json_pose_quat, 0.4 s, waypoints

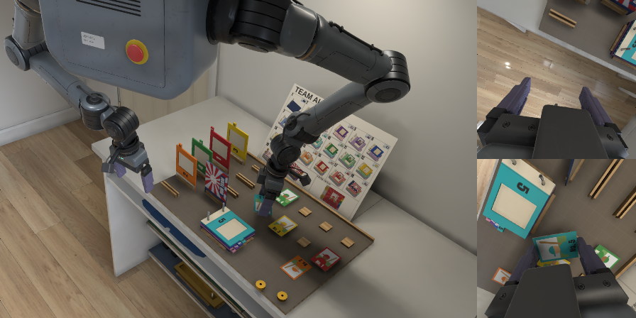R 257 -255 84, -4 16 -99, 95 31 1, 75. L 93 85 165, 17 -3 -99, -22 -98 0, 94. Base. Camera -803 -502 1053, 76 24 -60, 36 -93 8
{"right": {"position": [0.257, -0.255, 0.084], "rotation": [0.066, -0.584, -0.807, -0.055], "gripper": 0.075}, "left": {"position": [0.093, 0.085, 0.165], "rotation": [0.007, 0.990, -0.109, 0.086], "gripper": 0.094}, "base": [0.000, 0.000, 0.000]}

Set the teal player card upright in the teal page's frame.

{"right": {"position": [0.222, -0.240, 0.090], "rotation": [0.054, -0.250, -0.967, -0.017], "gripper": 0.065}}
